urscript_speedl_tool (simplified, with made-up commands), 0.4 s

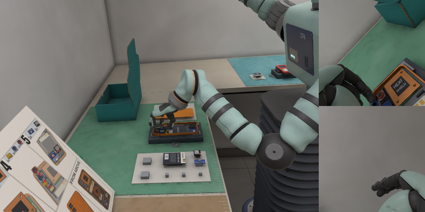R 82 31 891, -43 52 -74, -90 -17 40, 81, tips 13 -10 103, 18 89 104, 3 90 105. L -28 442 746, -5 100 3, 100 5 -3, 3, tips 15 -27 90, 15 -48 92, 5 -37 56. Camera 480, -3 42 90, 100 8 0

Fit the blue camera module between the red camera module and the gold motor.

right: speedl(in_tool([0.000, 0.000, -0.001, 0.00, 0.00, 0.00]), a=5)
right: rq_move(0)
right: set_thumb([0.000, 0.000, 0.000])
right: set_index([0.000, 0.000, 0.000])
right: set_middle([0.000, 0.000, 0.000])
left: speedl(in_tool([0.019, -0.001, 0.007, 0.01, 0.01, 0.03]), a=5)
left: rq_move(255)
left: set_thumb([0.000, 0.000, 0.000])
left: set_index([0.000, 0.000, 0.000])
left: set_middle([0.000, 0.000, 0.000])
